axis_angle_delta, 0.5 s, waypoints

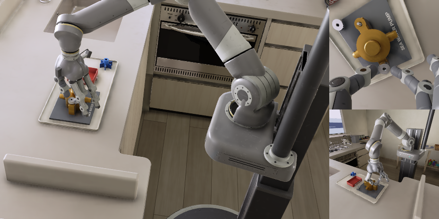R 674 39 96, 0 0 -100, -94 33 0, 26, tips 0 -26 175, 30 94 177, 0 24 177, -30 95 176. Camera 109 1155 1150, 15 -74 -66, -95 -29 11

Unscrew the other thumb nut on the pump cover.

position: 0.0 0.0 0.4; rotation: 0.00 0.00 -1.00 58.2; gripper: 3.0; thumb: 0.0 -0.2 0.1; index: 0.0 2.6 -1.6; middle: 0.0 0.1 0.0; ring: 0.0 2.6 -1.6
